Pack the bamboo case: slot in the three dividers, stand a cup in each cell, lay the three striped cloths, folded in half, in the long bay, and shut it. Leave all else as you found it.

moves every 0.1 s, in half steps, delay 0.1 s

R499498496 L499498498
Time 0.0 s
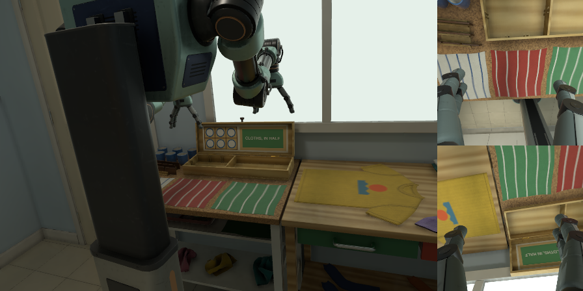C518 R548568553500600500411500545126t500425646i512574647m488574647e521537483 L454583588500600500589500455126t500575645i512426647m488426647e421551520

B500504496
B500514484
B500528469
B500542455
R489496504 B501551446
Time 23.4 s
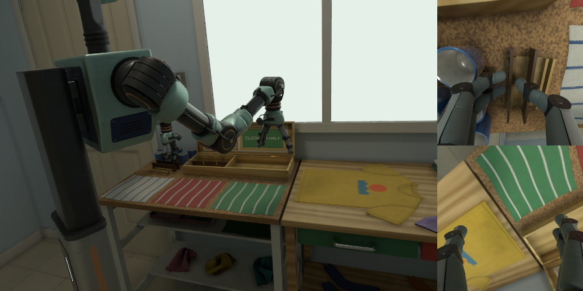C518 R545601536500600500437500578126t500425646i512574647m488574647e492570483 L422637634500600499452499412013t500516645i512486646m488486646e370579574

L500508496
L500508496
L499508498
L499508498
L501508497
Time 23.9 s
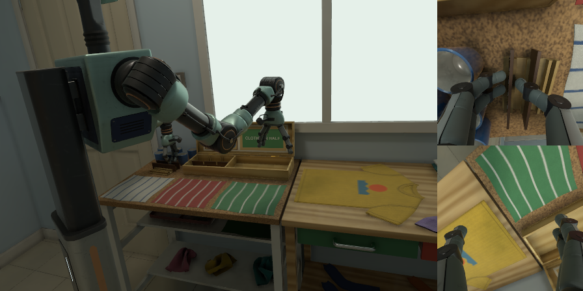C518 R545601536500600500437500578126t500425646i512574647m488574647e492570483 L422640634500600499452499412013t500516645i512486646m488486646e371580573

L501510497
L501506497
hold
L499498498
hold
hold
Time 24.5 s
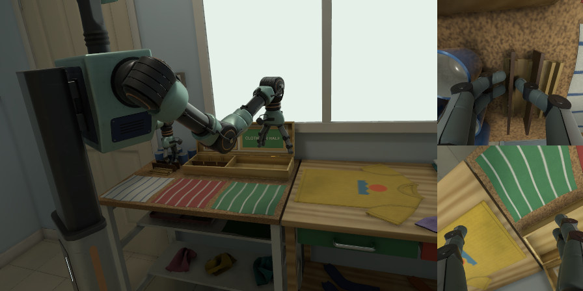C518 R545601536500600500437500578126t500425646i512574647m488574647e492570483 L422642634500600500452500412013t500516645i512486646m488486646e371581573

Lt500495500i500504500m500503500
hold
Lm500503500
Lt500495500i500504500m500504500
Lt500495500i500504500
Lm500504500
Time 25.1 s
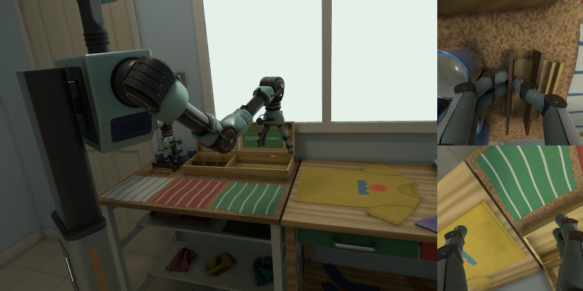C518 R545601536500600500437500578126t500425646i512574647m488574647e492570483 L422642634500600500452500412004t500510645i512490646m488489646e371581573

Lt500499500i500500501m500499500
Lt500491495i500506497m500506497
Lt500482490i500514493m500512494
Lt500476485i500520489m500519491
Li500519490
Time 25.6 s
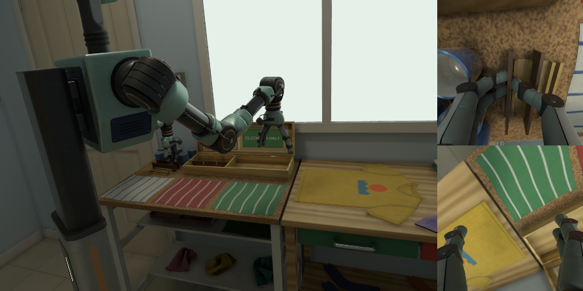C518 R545601536500600500437500578126t500425646i512574647m488574647e492570483 L422642634500600500452500412000t500508645i512491646m488491646e371581573

Lt500478487
hold
hold
L499486496
L499472496
L500458496
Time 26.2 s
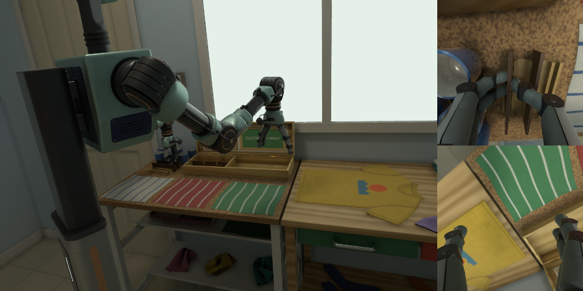C518 R545601536500600500437500578126t500425646i512574647m488574647e492570483 L422641634500600500452500412000t500507644i512491646m488491646e370580573

L504448492
L508444486500502500500
L514446480500506500500
L527460475500510500500
L539474468500516500500
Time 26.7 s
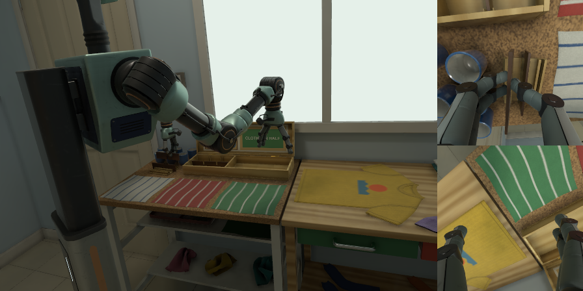C518 R545601536500600500437500578126t500425646i512574647m488574647e492570483 L425628631500600500450500414000t500507644i512491646m488491646e369578575

L549488465500522500500
L553494463500526500500
L553496463500528500500
L553496463500528500500
L548498467500528500500
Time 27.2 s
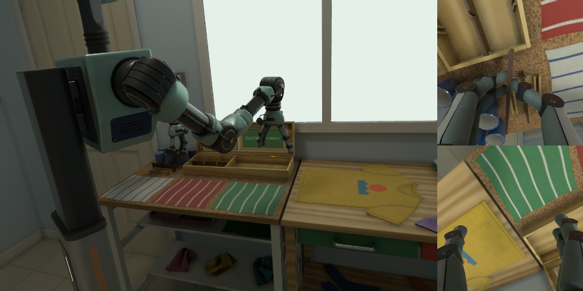C518 R545601536500600500437500578126t500425646i512574647m488574647e492570483 L439626622500600500431500427000t500507644i512491646m488491646e382584569

L546498474500528500500
L542498480500530500500
L537498484500530500500
L534498488502530499500
L533496490502530499500
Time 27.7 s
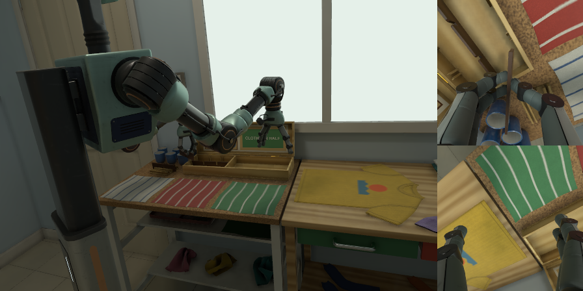C518 R545601536500600500437500578126t500425646i512574647m488574647e492570483 L451626617500600500414500449000t500507644i512491646m488491646e394586565

L533498490500530500500
L534498488500530500500
L534498489500530500500
L533498490502530499500
L534498488502530499500
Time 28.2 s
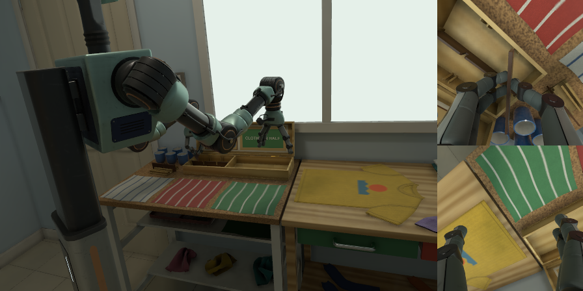C518 R545601536500600500437500578126t500425646i512574647m488574647e492570483 L460626615500600500403500476000t500507644i512491646m488491646e403586562

L534498488500530500500
L534498489500530500500t500479488i500519490
L534498489500530500500
L533496490500530500500
L532498488500530500500
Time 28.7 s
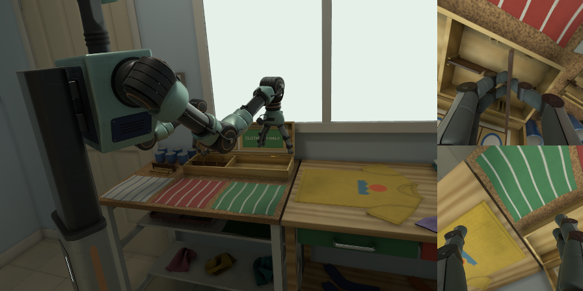C518 R545601536500600500437500578126t500425646i512574647m488574647e492570483 L470626612500600500400500505000t500507644i512491646m488491646e412584560

L534498488502530499500
L532500488502530499500
L529502491500526500500
L525508493500520500500
L515512494500514500500
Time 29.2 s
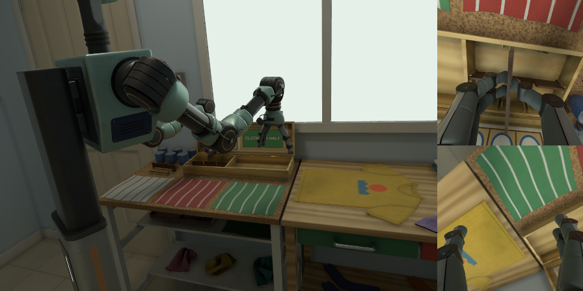C518 R545601536500600500437500578126t500425646i512574647m488574647e492570483 L479627610500600500405500531000t500507644i512491646m488491646e419581558

L507510495499508498500
L501504497
hold
hold
hold
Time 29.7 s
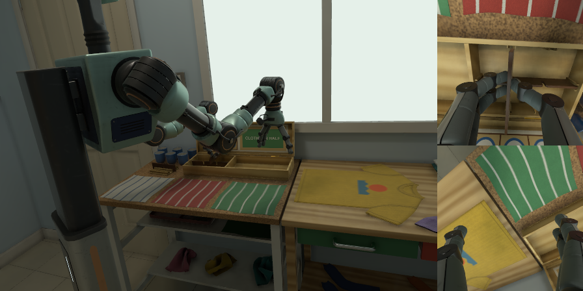C518 R545601536500600500437500578126t500425646i512574647m488574647e492570483 L480629610500600500407500536000t500507644i512491646m488491646e420581558

L497500497501500497500
L497502497500500494500
L495504498498500490500
L494504496498498488500
L496506495498498490500
L499506498
